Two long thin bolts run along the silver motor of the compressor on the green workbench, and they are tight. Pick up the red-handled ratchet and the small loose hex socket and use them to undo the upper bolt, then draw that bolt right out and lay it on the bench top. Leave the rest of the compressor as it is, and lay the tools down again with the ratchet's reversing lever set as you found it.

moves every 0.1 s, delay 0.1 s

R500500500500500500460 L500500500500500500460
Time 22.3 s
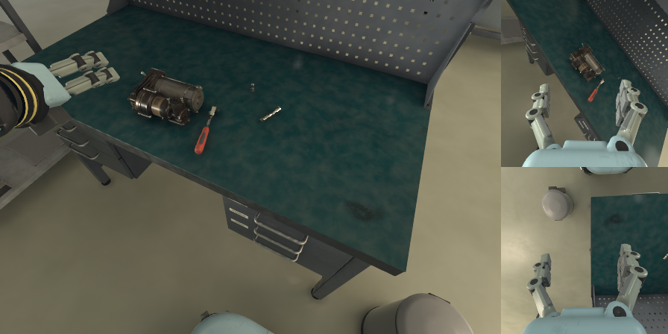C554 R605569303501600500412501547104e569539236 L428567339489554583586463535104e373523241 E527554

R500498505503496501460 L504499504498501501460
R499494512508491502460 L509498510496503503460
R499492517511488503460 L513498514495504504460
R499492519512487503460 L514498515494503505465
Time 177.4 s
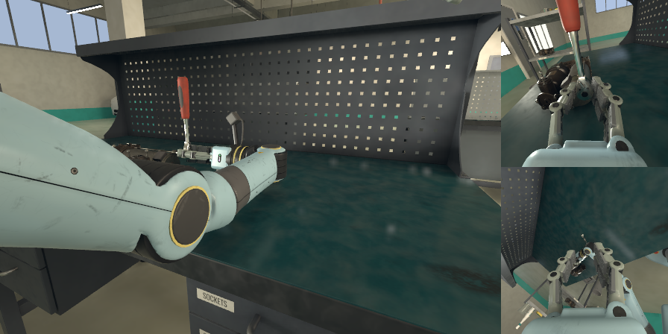C516 R578459359476587543519548414034e576455271 L462532403409500542539539583025e480526306 E526516

L499499499454500522500
L499499499454500522500
L499499499461500519500
L499499499494500503500
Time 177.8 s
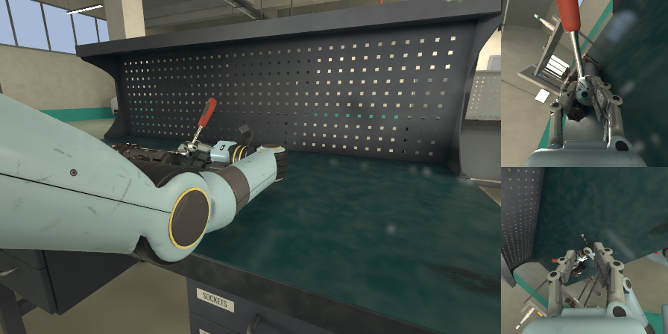C516 R578458359476587543519548414034e576455271 L462532403410501543517592535025e480527306 E526516

L499499499530499486500
L500499499548499478500
L500499499551499476500
L499499499551500476500
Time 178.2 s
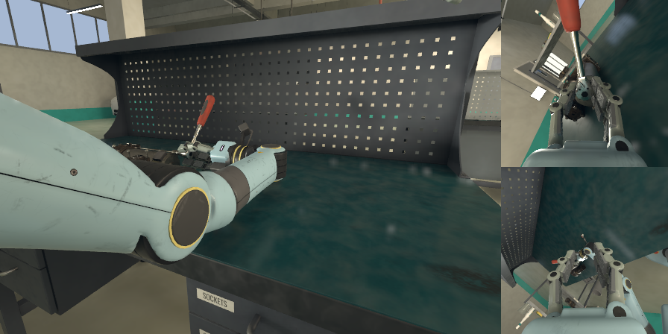C516 R578458359476587543519548414034e576455271 L462532403409500542532565569025e480526306 E526516

L499499499550499476500
L499499499550499476500
L499499499550499476500
L500499499550500475500
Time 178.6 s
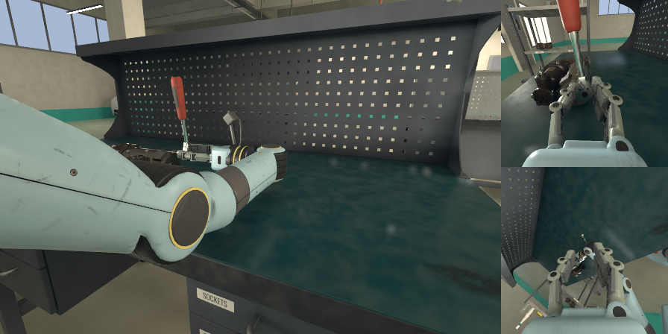C516 R578458359476587543519548414034e576455271 L462532403410500543542487590025e480527306 E526516

L500499499550500475500
L500499500550499476500
L500499500550499476500
L499499500550500476500
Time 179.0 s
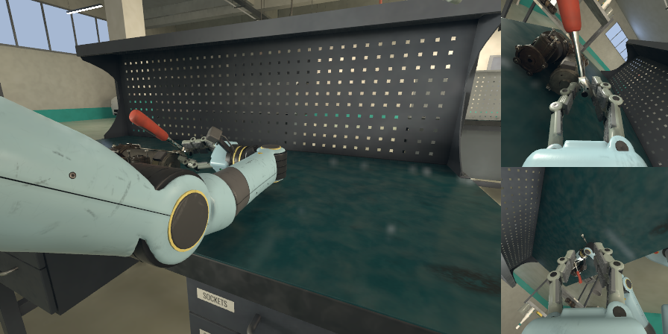C516 R578458359476587543519548414034e576455271 L462532403409500542524418551025e480527306 E526516

L499499500543500479500
L499499500508500495500
L500499500470500514500
L500499500452500523500
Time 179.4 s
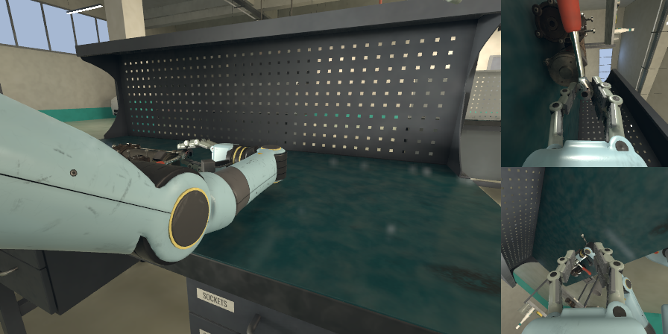C516 R578458359476587543519548414034e576455271 L462532403409500542510403521025e480527306 E526516

L500499500450500524500
L500499500450500523500
L499499500449500524500
L499499499449500524500
